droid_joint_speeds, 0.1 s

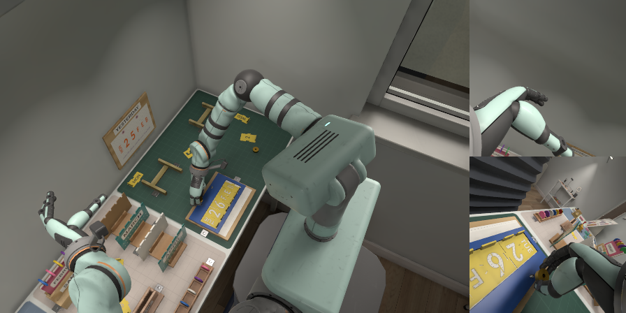R joints 95 40 -134 91 2 25 56, 419 -116 56, 1 -2 -100, -14 99 -2, 17, tips 12 22 104, 20 52 105, 5 53 105. L joints 60 97 -21 128 -120 51 -67, 452 203 587, 44 -85 -28, -89 -45 -1, 81, tips 13 10 103, 18 -89 104, 3 -89 105. Torso joints 320. Base. Camera 38 335 1196, 26 -49 -83, -88 -47 0

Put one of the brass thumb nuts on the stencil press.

[-0.08, -0.12, 0.01, -0.14, -0.16, 0.18, -0.18, 0.97, 0.000, 0.000, 0.000, 0.000, 0.000, 0.000, 0.000, 0.000, 0.000, 0.00, 0.00, 0.00, 0.00, 0.00, 0.00, 0.00, 0.00, 0.000, 0.000, 0.000, 0.000, 0.000, 0.000, 0.000, 0.000, 0.000, 0.000, 0.000, 0.000, 0.00]
